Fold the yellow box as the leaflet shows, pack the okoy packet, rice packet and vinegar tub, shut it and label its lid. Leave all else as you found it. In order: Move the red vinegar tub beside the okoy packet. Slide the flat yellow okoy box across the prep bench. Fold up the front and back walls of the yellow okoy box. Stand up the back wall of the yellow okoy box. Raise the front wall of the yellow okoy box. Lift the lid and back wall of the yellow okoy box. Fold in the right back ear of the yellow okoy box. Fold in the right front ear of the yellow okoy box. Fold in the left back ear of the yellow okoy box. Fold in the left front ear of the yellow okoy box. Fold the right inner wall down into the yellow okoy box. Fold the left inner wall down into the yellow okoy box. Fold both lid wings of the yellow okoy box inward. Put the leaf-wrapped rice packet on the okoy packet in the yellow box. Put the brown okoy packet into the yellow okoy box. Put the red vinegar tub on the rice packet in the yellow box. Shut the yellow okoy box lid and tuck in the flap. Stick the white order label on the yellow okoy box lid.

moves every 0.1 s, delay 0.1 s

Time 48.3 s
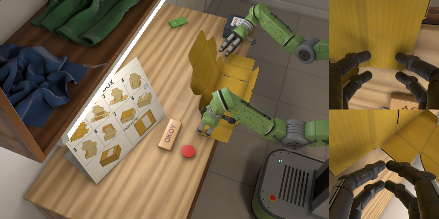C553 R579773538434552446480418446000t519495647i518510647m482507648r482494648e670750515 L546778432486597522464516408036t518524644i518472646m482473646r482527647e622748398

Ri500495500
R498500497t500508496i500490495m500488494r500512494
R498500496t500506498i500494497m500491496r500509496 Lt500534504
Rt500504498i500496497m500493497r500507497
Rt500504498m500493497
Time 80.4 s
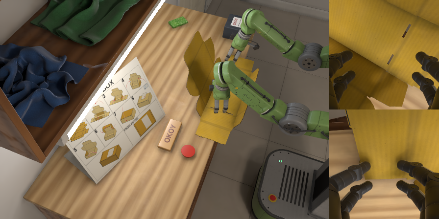C553 R588779534480598505458496409040t518472646i518528647m482528646r482472646e665743498 L562766460503597523491523403095t519556646i518444646m482444647r482556647e622735411

R505490500t501496502 L504515540486525522500
R503487501494501505500t500505500i500495500m500495500r500505500 L503520530489521518500
R498490501484502512500 L502528514494513512500
R494495501477503517500t500508499i500495500r500505500 L501530503498505506500
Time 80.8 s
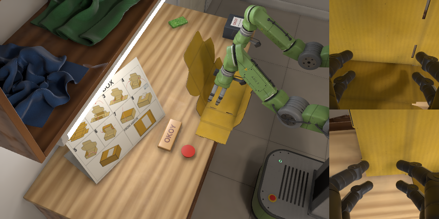C553 R588775535473596495458483411035t519473647i518524647m482525646r482476646e667743500 L562774473483598509460501408095t519556646i518444646m482444647r482556647e627742420

R493497502474503519500t500506499i500495500m500495500r500505500 L501524499
R493498502474504519500t500506500i500495500r500505500 L500514498
R492498502474504519500t500505500i500495500m500495500r500505500
R491499502473504519500t500505500i500494500m500495500r500505500 Li500500501
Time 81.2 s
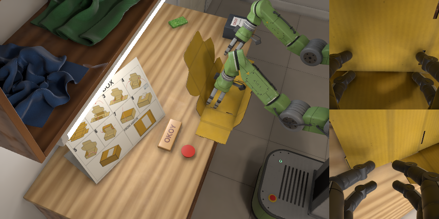C553 R585773534448578465464443427022t519481647i518519647m482520646r482481646e672744506 L562779473481598510459501409096t519556646i518443645m482444647r482556647e628745419

R491498503473504520500t500505500i500495500m500495500r500505500
R494499502480503516500t500505500i500494500m500495500r500505500 Li500501502
R497499501490502508500t500505500i500494500m500495500r500505500
Rt500505500i500494500m500495500r500505500
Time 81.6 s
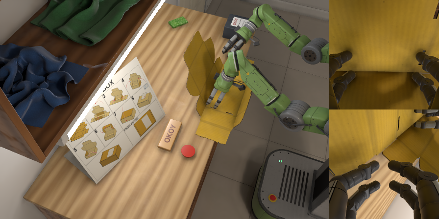C553 R582772535433553449476418447009t519487647i518512647m482514646r482487647e675746510 L562779473482598510458502409096t519556646i518444646m482444647r482556647e628745419

Rt500505500i500494500m500495500r500505500 L501508498
Rt500505500i500494500m500495500r500505500 Lt499501501
Rt500505500m500495500r500505500
Rt500504500m500495500r500505500 Li500501502
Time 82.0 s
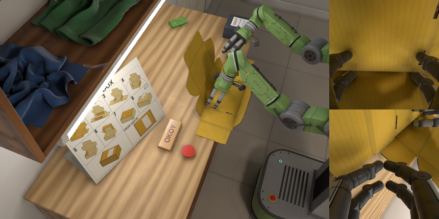C553 R581772535432553449476418448000t519493647i518507648m482508647r482493647e675746510 L562779473482598511458502409096t518556647i518444646m482444647r482556647e628745419

R499500499t500505498i500492497m500494498r500506498
Rt500505497m500494497r500506497
Rt500505498 Lt500500499
hold
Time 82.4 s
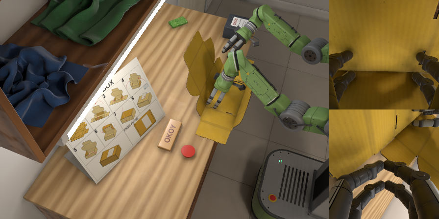C553 R581772535432553449476418448000t519494647i518506648m482507646r482494646e675746510 L562779473482598511458502409096t518556647i518444647m482444647r482556647e628744419

hold
R482509504498501503500 L501510498
R464516506497502506500t500504498i500493497m500495498 L501511498i500500501
R453515504499504506500 Lt501500500
R453509497502506504500i500494497
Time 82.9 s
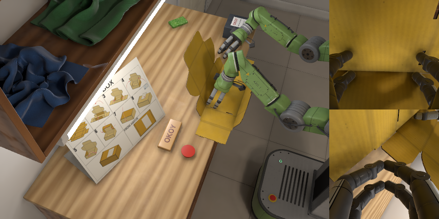C553 R572776536429548448479416451000t519494647i518506648m482507646r482494646e668744514 L562779473482598511458503409096t518556646i518444647m482444647r482556647e628745419

R466504485503506503500 L501511498
R485502475501503501500
R508503475499497498500t500503498 Li500501501
R524504480496492496500i500494497m500496498 Lt500500501
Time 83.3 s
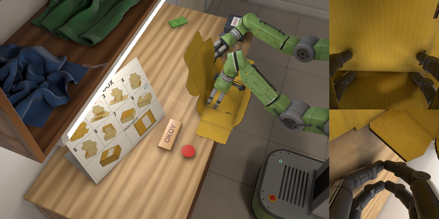C553 R561777530426547452479416450000t519494647i518506647m482507646r482494646e666745510 L562779473482598511458503409097t519556646i518444647m482444647r482556647e628745419

R532503485495489494500t500504497i500492496m500494497r500506497
R534502486496488493500t500507496i500488494m500489495r500511495 L501511499497499501500t500500501i500501501
R533497484497487493500t500506497i500490495m500491496r500509496
R530492480497488493500t500517490i500474484m500475485r500525485 Li500502501
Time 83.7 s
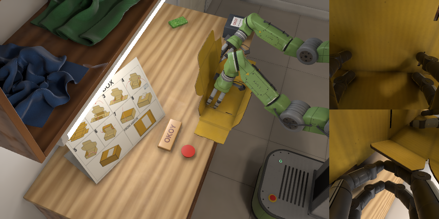C553 R573777524438550440480415451000t519494646i518506647m482506646r482495646e669746509 L562779473482598511457502410097t518556647i518443646m482443647r482556647e627744419

R523488475498490493500t500529481i500460469m500461471r500539470 Lm500501500
R516487470501491494500t500532476i500456462m500457464r500543463 Li500503501
R506489465503494495500t500532477m500458465r500542464
R496494463503497496500i500456463 Lt501500500
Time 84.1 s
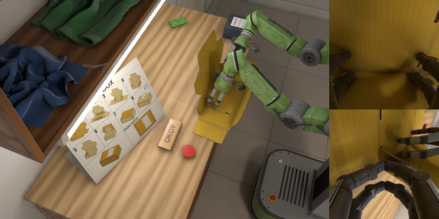C553 R583773513451555433478417448000t519496645i518505646m482505645r482496645e672746504 L562779473482598511457502410098t518556647i518443646m482443647r482556647e627744419

R487500465503499498500t500531478 Li500504502
R482505469503500499500i500455463
R479509476t500528480i500459466m500461469r500539468
R479510483502501500500t500523485i500466475m500468477r500532476 Lt501500499i500505502
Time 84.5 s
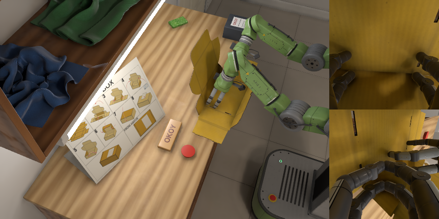C553 R577773499453559435477420444000t519496645i518505646m482505645r482496645e670747499 L562779473482598511457502410098t518556647i518442646m482444647r482556647e627744419

R486507492t500516490i500474483m500476485r500524484
R495503497t500509494i500483490m500486491r500515491 Li500505503
Rt500502498i500493497m500496497r500505497 Li500506503
Rt500500499i500498499m500500499r500500499
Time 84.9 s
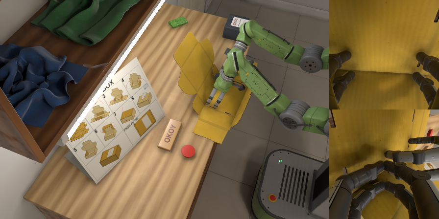C553 R573776496453560436476421443000t519494645i518505646m482506645r482495645e668747498 L562779473482598511457502410098t519556646i518442646m482444647r482556647e627744419

Rt500500499i500499499 Lt500500501
R502499502 Li500507502
R512493511t500494501i500504502m500506502r500494502
R524487521500499499500t500496501i500503502m500503502r500496502
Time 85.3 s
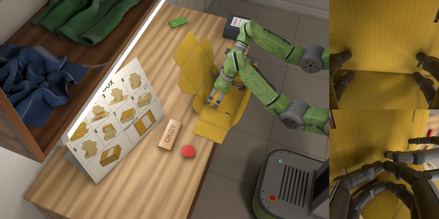C553 R574775497452560436476421443000t519492645i518506646m482508645r482494645e670747498 L562779473482598511457503410098t518556647i518442647m482444647r482556647e627744419

R535488530501497497500i500501501r500498501
R541492534502496496500m500499501r500501501 Li500508502
R547497533504496495500t500501501i500498500m500497500
R552500528505496494500m500496499r500503500
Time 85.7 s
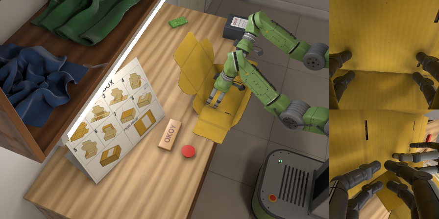C553 R589771509456563436475423441003t519488646i518508647m482510647r482491647e676745502 L562779473482598511457503410097t518556647i518443647m482444647r482556647e627744419

R556504520506498495500t500502500i500498499m500496499 Li500508502
R558507512507499496500t500504500m500497500r500503500
R558510497506501499500m500497500e538508472
R553512484506503501500t500504500i500499500e541514462 Lt500499500i500508502e503504500
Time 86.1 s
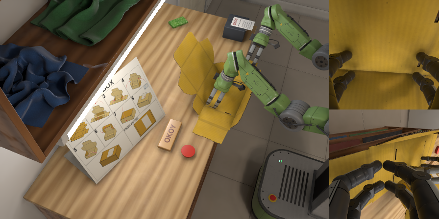C553 R613773516461571442472430434000t519491647i518506647m482507647r482493647e689746495 L562779473483598511457503410097t518557647i518443647m482444647r482556647e627744419

R530511473504503501500t500506497i500491496m500490495r500510495e532516464 Le504503500
R503508469501501501500t499519489i500471483m500471483r500529482
R479505482497499501500t499522486i500466478m500467478r500534477
R466502500493498501500t500515492i500476486m500477486r500524486 Lt501499500i500509502
